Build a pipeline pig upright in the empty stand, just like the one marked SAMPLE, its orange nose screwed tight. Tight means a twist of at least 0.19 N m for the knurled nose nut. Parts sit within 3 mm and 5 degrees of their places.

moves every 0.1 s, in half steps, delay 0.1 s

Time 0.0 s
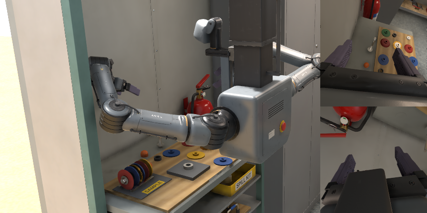C518 R558645793431562536483535408094e675630767 L457633721554554565580491441094e453622610

hold
R500498500 L500498500
R500492500e500492500 L500492500e500492500
R500482500e500482500 L500482500e500482500
R500474500e500474500 L500474500e500474500
R500468500e500466500 L500468500e500468500
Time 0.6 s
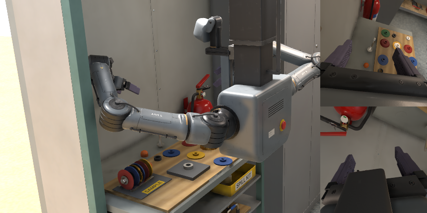C518 R558642793431562536483535408094e675626767 L457630721554554565580491441094e453618610

R500462500e500460500 L500462500e500462500
R500456500e499458503 L500454500e500456500
R500448500e496456506 L500448500e501452502
R498446501e496454506 L500448500e501450502
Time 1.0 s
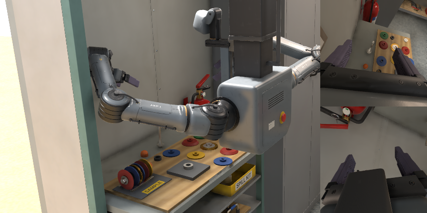C518 R558633793431562536483535408094e675617768 L457621721554554565580491441094e453609610

R498454501e499456503 L498454501e501454502
R500458500e500458500 L500458500e500458500
R502460499e501458497 L500460500e500458500
R500458500e501458497 L500458500e500458500
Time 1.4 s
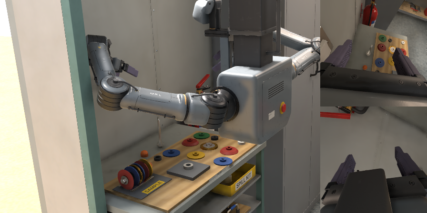C518 R558622793431562536483535408094e674607768 L457610721554554565580491441094e453599610

R500460500e500462500 L500462500e500462500
R500464500e500464500 L500464500e500464500
R500464500e500464500 L500464500e500464500
R500464500e500464500 L500462500e500462500
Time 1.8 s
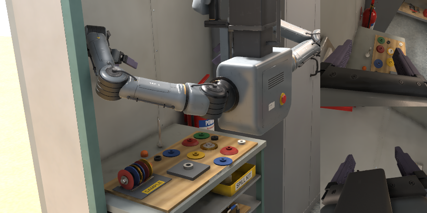C518 R558614793431562536483535408094e674599768 L457602721554554565580491441094e453590610

R500462500e500462500 L500462500e500462500
R500464500e500462500 L500464500e500462500
R500460500e500460500 L500460500e500460500
R500460500e500458500 L500460500e500460500
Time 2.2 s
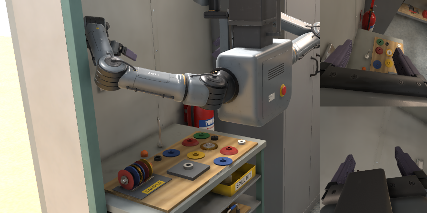C518 R558605793431562536483535408094e674590768 L457593721554554565580491441094e453581610

R500460500e500458500 L500458500e500460500
R500458500e500458500 L500458500e500458500
R500456500e500458500 L500458500e500458500
R500458500e500458500 L500460500e500460500
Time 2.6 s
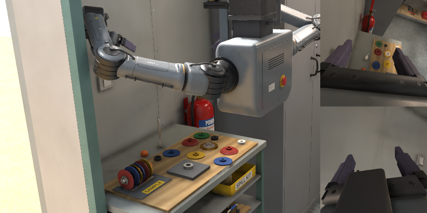C518 R558596793431562536483535408094e674581768 L457584721554554565580491441094e453572610

R500460500e500458500 L500460500e500460500
R500462500e502458499 L500460500e499460498
R500458500e500458500 L500458500e500458500
R500456500e500458500 L500458500e500458500
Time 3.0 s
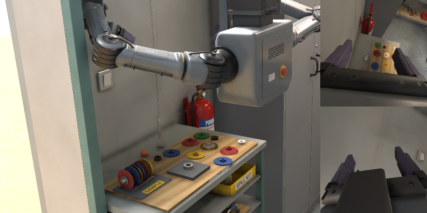C518 R558587793431562536483535408094e674572768 L457575721554554565580491441094e453563610

R500458500e500458500 L500458500e500458500
R500460500e500458500 L500460500e499458498
R500460500e501456497 L500460500e499458498
R500464500e504456494 L500464500e499462498
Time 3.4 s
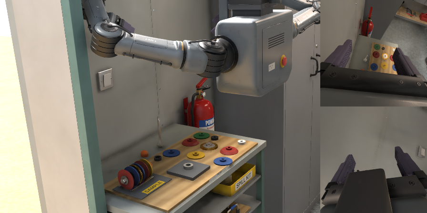C518 R558577793431562536483535408094e674562768 L457565721554554565580491441094e453554610

R500472500e504460494 L500470500e499466498
R500480500e503472497 L500478500e499476498
R500486500e500486500 L500488500e500486500
Re500496500
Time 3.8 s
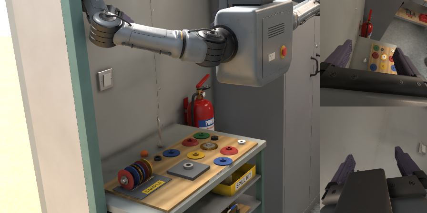C518 R558572793431562536483535408094e675556767 L457560721554554565580491441094e453548610

hold
hold
hold
L500498500 B498501503
B491503511
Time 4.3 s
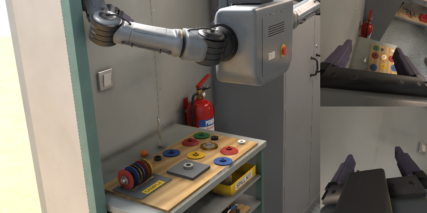C518 R558571793430562536483535408094e675556767 L457559720553554565580491441094e453548609

B482507523
B473510535
R499500498 B466513545
B459515553
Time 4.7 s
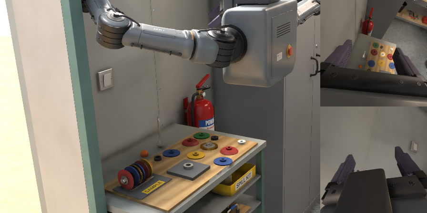C518 R551571780427562529493535407094e670556766 L458559698547554570586491450094e465548587

B452516560
B447517567
B443518573
B441519576
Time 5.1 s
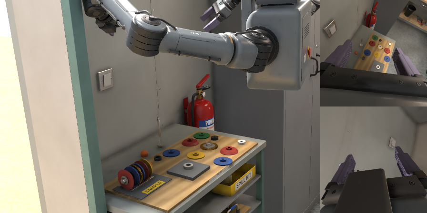C518 R541571752423562514512535407094e661556763 L467559652531554578594491468094e497548545

B441520576
B442519575
B443518573
B446518569
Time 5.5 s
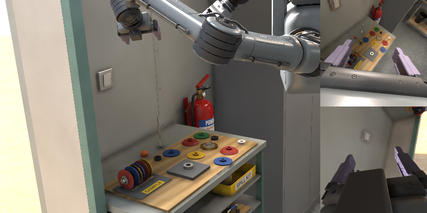C518 R538571719422562495533535412094e651556757 L489559604512554583599491491094e543548507

B450517564
B456515557
B463513548
B471511538
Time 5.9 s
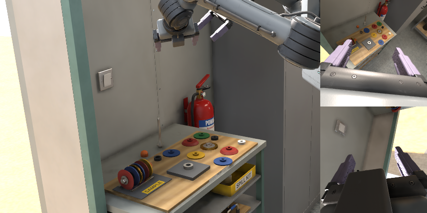C518 R540571693424562482548535420094e645556751 L513559572497554584599491509094e583548485

B479508528
B487505517
hold
hold
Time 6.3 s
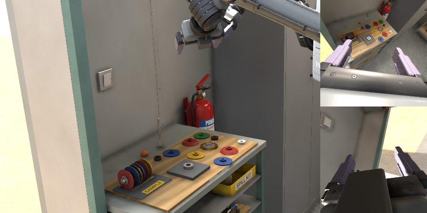C518 R542571684425562477553535423094e643556748 L522559562492554584598491515094e597548480

hold
hold
hold
R496506506491510497460
